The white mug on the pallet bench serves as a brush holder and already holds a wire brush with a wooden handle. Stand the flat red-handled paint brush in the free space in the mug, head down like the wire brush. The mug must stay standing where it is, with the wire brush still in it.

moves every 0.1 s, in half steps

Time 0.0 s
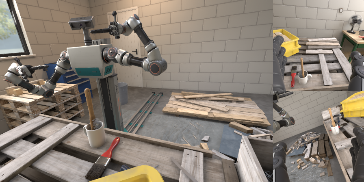C520 R335532465590507456456528415126t500425645i523574647m500574647r477574647e281590546 L457481449448507415415500552126t500576645i523426647m500426647r477426647e533542474

Lt500499500i500501500m500501500r500501500
L503502494506500503500t500494500i500506500m500506500r500506500
L510506481515498509500t500488500i500512500m500512500r500512500
L519512468521496516500t500488500i500512500m500512500r500512500
L527516458530494522500t500490500i500511500m500511500r500511500
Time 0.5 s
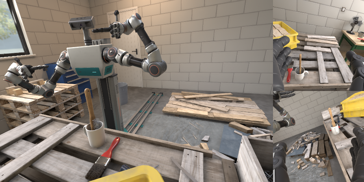C520 R335532465590507456456528415126t500425645i523574647m500574647r477574647e281590546 L460483444449513415414485550109t500565645i523438647m500438647r477438647e533544473

L528520449536492525500t500493500i500504500m500504500r500504500
L532524445543490529500t500494500i500504500m500504500r500504500
L531530441545488530500t500501501
L531534439545484528500t500489502i500509501m500509501r500509501
L529538439545482528500t500500499i500502500m500502500r500502500
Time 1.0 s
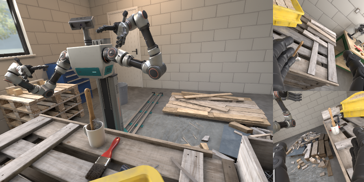C520 R335532465590507456456528415126t500425645i523574647m500574647r477574647e281590546 L468492428451534420420445525095t500558647i523446647m500446647r477446647e532547474

L525540442543480529500t500497500i500502500m500502500r500502500
L523544442542478527500t500486499i500507500m500507500r500507500
L523548442542476527500t500501499i500498500m500498500r500498500
L521550442542474527500
L519552442542472525500i500495499m500495499r500495499
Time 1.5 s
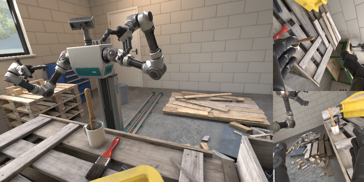C520 R335532465590507456456528415126t500425645i523574647m500574647r477574647e281590546 L475506411456554428438424481092t500555646i523445647m500445647r477445647e532548475

L515554445540470523500
L514556447538468523500
L514558449538468521500
L512560449538466521500
L510562449538464519500
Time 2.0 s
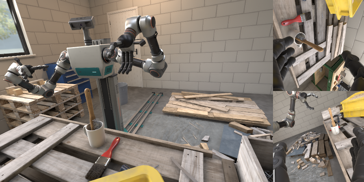C520 R335532465590507456456528415126t500425645i523574647m500574647r477574647e281590546 L479523396463571440468429437096t500557645i523444646m500444646r477444646e533545475

L508562451538462517500
L506562453535460515500e497480486
L504564455533460515500e488492479
L502566458533460513500e477500468
L501566460533458511500e469512462
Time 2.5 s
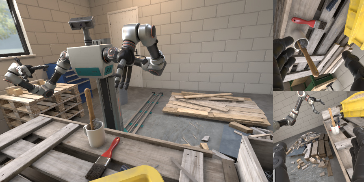C520 R335532465590507456456528415126t500425645i523574647m500574647r477574647e281590546 L480541384473585455507455411096t500557645i523444646m500444646r477444646e531540470

L499566460531456509500
L497566462531454507500
L495566466531452505500
L493566470528452504500
L494566472526452504500
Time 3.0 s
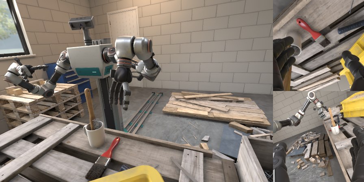C520 R335532465590507456456528415126t500425645i523574647m500574647r477574647e281590546 L480559376482594470546481413096t500557645i523444646m500444646r477444646e520545459

L492564475526452502500
L490562479526452498500e461504469
L488562481524450496500e464502473
L489560483522450494500
L487558487522452494500
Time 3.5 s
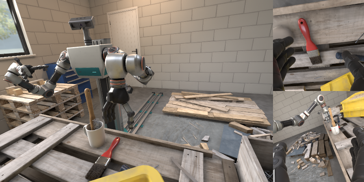C520 R335532465590507456456528415126t500425645i523574647m500574647r477574647e281590546 L477578370494599490584499446096t500558645i523444646m500444646r477444646e508548450

L485558491518458495500e466502479
L484560495513466493500e475502486
L484552499510474495500
L486542499506484498500
L492526501502492498500
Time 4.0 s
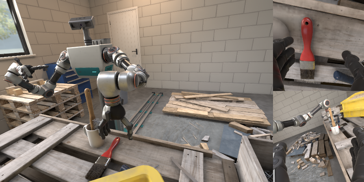C520 R335532465590507456456528415126t500425645i523574647m500574647r477574647e281590546 L473592369500600500595500469096t500558645i523444646m500444646r477444646e500550446

L496510500
hold
hold
L500502500
L502522500
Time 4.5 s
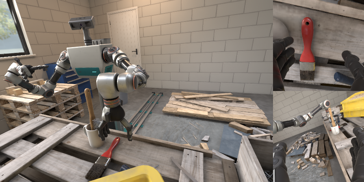C520 R335532465590507456456528415126t500425645i523574647m500574647r477574647e281590546 L473593369500600500595500470096t500558645i523444646m500444646r477444646e500550446

L502540500
L500550500
L500552500500498500500
L500542500
L500528500
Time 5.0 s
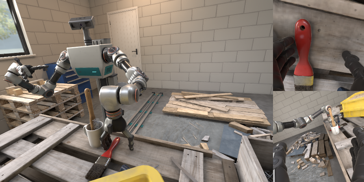C520 R335532465590507456456528415126t500425645i523574647m500574647r477574647e281590546 L473606369500600500596500471096t500558645i523444646m500444646r477444646e499555448

L500514502
hold
L500504500
hold
Lt500495500i500504501m500504501r500504501
Lt500493500i500506501m500506501r500506501
Lm500506500r500506500
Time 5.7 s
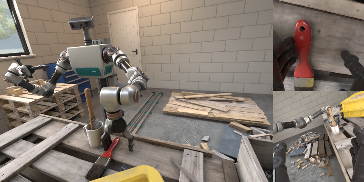C520 R335532465590507456456528415126t500425645i523574647m500574647r477574647e281590546 L473606369499600500596500471090t500554645i523446647m500446647r477446647e499555448

Lt500497500i500505500
Li500505500m500505500r500505500
Lt500499500m500506500r500505500
Lt500498500i500505500r500506500
Lt500497500i500505500m500506500
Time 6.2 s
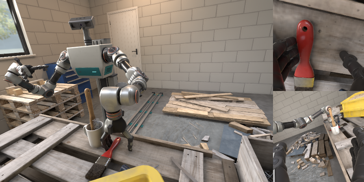C520 R335532465590507456456528415126t500425645i523574647m500574647r477574647e281590546 L473606369499600500596500471083t500552645i523449646m500452646r477452646e499555448

Lt500496500i500506500m500506500r500506500
Lt500496500i500506500r500506500
Lt500496500i500506500m500506500
Lt500496500i500506500m500506500r500505500
Li500506501r500505501
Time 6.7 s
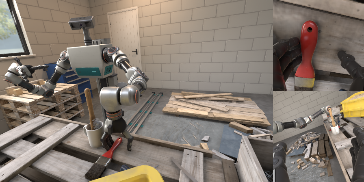C520 R335532465590507456456528415126t500425645i523574647m500574647r477574647e281590546 L473606369499600500596501471072t500548645i523456646m500458646r477458646e499555448

Lt500496500i500506501m500505501r500505501
Lt500496500m500505500r500505500
Lt500496500i500505500m500505500r500505500
Lt500495500i500505500m500505500r500505500
Lt500495500m500505500r500505500
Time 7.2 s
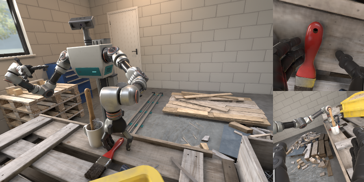C520 R335532465590507456456528415126t500425645i523574647m500574647r477574647e281590546 L473606369499600500596501471060t500543645i523458647m500465646r477462647e499555448

Lt500495500i500505500m500505500r500505500
Lt500495500i500505500m500505500r500505500
Lt500495500m500505500r500505500
Lt500495500i500505500m500505500r500505500
Lt500495500i500505500m500505500r500505500
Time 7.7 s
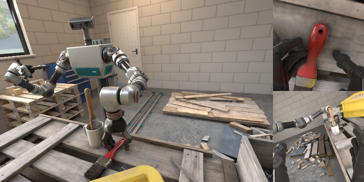C520 R335532465590507456456528415126t500425645i523574647m500574647r477574647e281590546 L473606369499600500596500471048t500537645i523462647m500471646r477467647e499555448

Lt500495500i500505500m500505500r500505500
Lt500495500i500505500m500505500r500505500
Lt500495500i500505500m500505500r500505500
Lt500495500i500505500m500505500r500505500
Lt500495500i500505500m500505500r500505500
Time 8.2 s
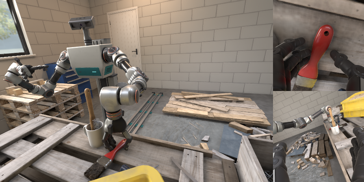C520 R335532465590507456456528415126t500425645i523574647m500574647r477574647e281590546 L473606369500600500596500471037t500532645i523466647m500478647r477472647e499555448

Lt500494500i500505500m500505500r500505500
Lt500494500i500505500m500505500r500505500
Lt500494500i500505500m500505500r500505500
Lt500494500i500505500m500505500r500505500
Lt500494500i500505500m500505500r500505500
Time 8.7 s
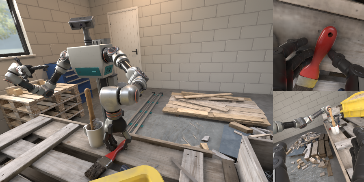C520 R335532465590507456456528415126t500425645i523574647m500574647r477574647e281590546 L473606369500600500596500471027t500528646i523472647m500484647r477478647e499555448

Lt500499500i500505500m500500499r500506500
Lt500499499i500505500r500501500
Li500505500m500499500r500499500
Li500505500
Li500505500
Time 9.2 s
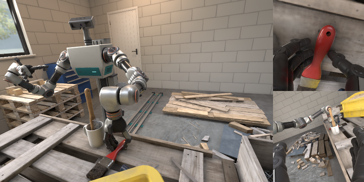C520 R335532465590507456456528415126t500425645i523574647m500574647r477574647e281590546 L473606369500600500596500471027t500527645i523477647m500483647r477480647e499555448

Li500505500
Li500505500m500499500
Li500505500r500499500
Li500505500
Li500505500
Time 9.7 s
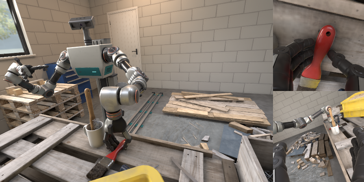C520 R335532465590507456456528415126t500425645i523574647m500574647r477574647e281590546 L473606369500600500596500471027t500527645i523483647m500483646r477480646e499555448

Li500505500
Li500505500
Li500505500
Li500505500
Lt500494499i500503499m500503499r500503499
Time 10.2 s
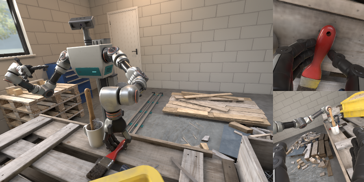C520 R335532465590507456456528415126t500425645i523574647m500574647r477574647e281590546 L473606369500600500596500471027t500527645i523487647m500483647r477479647e499555448

Lt500481494i500509496m500509497r500510497
Lt500470487i500515493m500515494r500516494
Lt500468485i500517492m500516493r500516494
Li500518492m500517493r500516494
hold
Lr500515495
Lm500516494
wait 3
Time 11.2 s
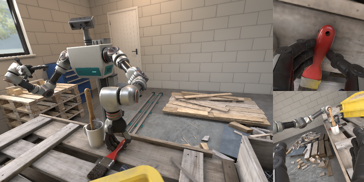C520 R335532465590507456456528415126t500425645i523574647m500574647r477574647e281590546 L473606369500600500596500471021t500524644i523487646m500485646r477483646e499555448

L504484502
L510460503
L521436510
L536428519498502500500
L560440523492516503500
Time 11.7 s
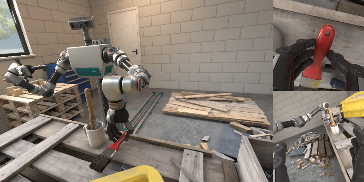C520 R335532465590507456456528415126t500425645i523574647m500574647r477574647e281590546 L478594371500600499595499470021t500524644i523487646m500485646r477483646e505551449

L582462521486530505500
L587484509480542506500e573490554
L580500493476548504500
L571506484472550502500
L563506481472550500500
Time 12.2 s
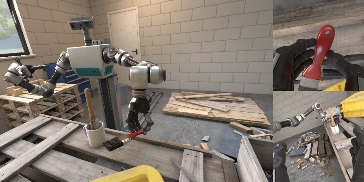C520 R335532465590507456456528415126t500425645i523574647m500574647r477574647e281590546 L499590372493598481576493436021t500524644i523487646m500485646r477483646e523547463

L556502479470548497500
L548496478467548495500
L538490477469548493500
L532486477467546491500
L522480480467544489500
